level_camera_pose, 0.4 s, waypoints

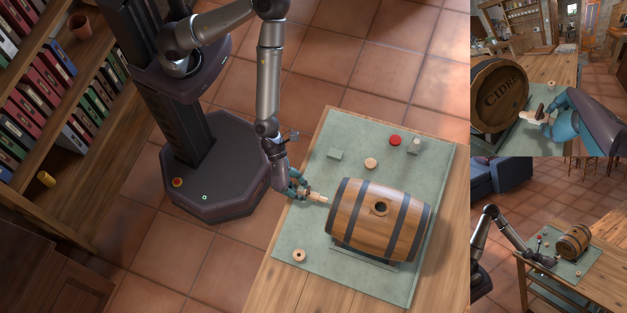R 5 1454 557, 64 72 -27, -39 0 -92, 8, tips 15 30 124, 16 61 126, 7 45 63, -10 41 57, -22 41 51. Base. Camera 1547, -13 90 43, 99 14 0
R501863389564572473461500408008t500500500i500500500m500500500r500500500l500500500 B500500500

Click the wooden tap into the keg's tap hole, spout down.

R504863383564572473461500408000t502517495i503483494r500502499l500501499
